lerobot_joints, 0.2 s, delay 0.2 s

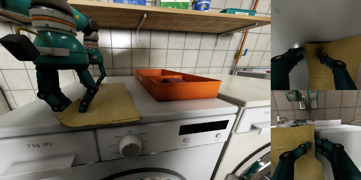R joints 122 27 -85 98 97 -78 7, 398 95 18, 0 3 -100, 1 100 3, 6, tips 0 -21 145, 12 3 144, -12 2 143. L joints 114 38 -82 58 -84 86 -46, 636 98 19, 0 2 -100, 0 -100 -2, 32, tips 0 8 145, 12 -41 147, -12 -41 146. Torso joints 399. Base. Head -10 18. Camera 190 -16 120, 94 -16 -31, -17 -99 0
{"right_j1.pos": 122.0, "right_j2.pos": 27.1, "right_j3.pos": -84.7, "right_j4.pos": 98.3, "right_j5.pos": 97.4, "right_j6.pos": -78.0, "right_j7.pos": 7.1, "right_grip.pos": 5, "right_thumb_x.pos": 0.0, "right_thumb_y.pos": -21.1, "right_thumb_z.pos": 145.5, "right_index_x.pos": 11.5, "right_index_y.pos": 2.6, "right_index_z.pos": 143.6, "right_middle_x.pos": -11.5, "right_middle_y.pos": 1.5, "right_middle_z.pos": 143.5, "left_j1.pos": 113.6, "left_j2.pos": 38.0, "left_j3.pos": -82.0, "left_j4.pos": 58.0, "left_j5.pos": -83.9, "left_j6.pos": 86.4, "left_j7.pos": -46.0, "left_grip.pos": 26, "left_thumb_x.pos": 0.0, "left_thumb_y.pos": 8.3, "left_thumb_z.pos": 145.1, "left_index_x.pos": 11.5, "left_index_y.pos": -41.0, "left_index_z.pos": 146.6, "left_middle_x.pos": -11.5, "left_middle_y.pos": -40.9, "left_middle_z.pos": 146.2, "t1.pos": 399.4, "forward.pos": 0.0, "left.pos": 0.0, "turn_left.pos": 0.0, "pan.pos": -9.9, "tilt.pos": 17.9}

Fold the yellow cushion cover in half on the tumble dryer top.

{"right_j1.pos": 122.0, "right_j2.pos": 27.1, "right_j3.pos": -84.7, "right_j4.pos": 98.3, "right_j5.pos": 97.4, "right_j6.pos": -78.0, "right_j7.pos": 7.1, "right_grip.pos": 21, "right_thumb_x.pos": 0.0, "right_thumb_y.pos": -22.2, "right_thumb_z.pos": 145.9, "right_index_x.pos": 11.5, "right_index_y.pos": 23.3, "right_index_z.pos": 147.0, "right_middle_x.pos": -11.5, "right_middle_y.pos": 22.3, "right_middle_z.pos": 146.9, "left_j1.pos": 113.6, "left_j2.pos": 38.0, "left_j3.pos": -82.0, "left_j4.pos": 57.9, "left_j5.pos": -83.9, "left_j6.pos": 86.4, "left_j7.pos": -46.0, "left_grip.pos": 26, "left_thumb_x.pos": 0.0, "left_thumb_y.pos": 9.4, "left_thumb_z.pos": 145.5, "left_index_x.pos": 11.5, "left_index_y.pos": -40.5, "left_index_z.pos": 146.1, "left_middle_x.pos": -11.5, "left_middle_y.pos": -41.0, "left_middle_z.pos": 146.1, "t1.pos": 399.4, "forward.pos": 0.0, "left.pos": 0.1, "turn_left.pos": 0.0, "pan.pos": -9.9, "tilt.pos": 17.9}
